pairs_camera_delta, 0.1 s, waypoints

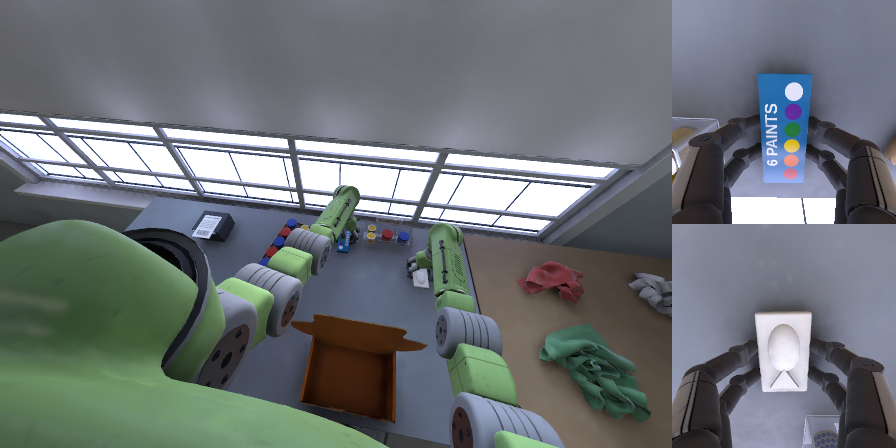R 331 193 876, 0 61 79, -99 -11 8, 53, tips 18 -34 147, 18 35 146, -18 34 146, -18 -35 146. L 37 61 981, 0 62 79, -99 -12 10, 44, tips 18 30 146, 18 -30 146, -18 -30 146, -18 30 146. Base. Camera 1603, 0 -62 -79

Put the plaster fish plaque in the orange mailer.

R: position x=+0 y=-8 z=-11 rotation rx=-0.1 ry=+0.1 rz=-0.1 grip=-15 thumb thumb_x=+0 thumb_y=+11 thumb_z=-2 index index_x=+0 index_y=-18 index_z=-4 middle middle_x=+0 middle_y=-18 middle_z=-4 ring ring_x=+0 ring_y=+17 ring_z=-4 | L: position x=-1 y=-9 z=-10 rotation rx=+0.1 ry=+0.3 rz=+0.4 grip=-15 thumb thumb_x=+0 thumb_y=-10 thumb_z=-2 index index_x=+0 index_y=+15 index_z=-3 middle middle_x=+0 middle_y=+13 middle_z=-3 ring ring_x=+0 ring_y=-15 ring_z=-3 | base forward=+0 left=+0 turn_left=+0.0
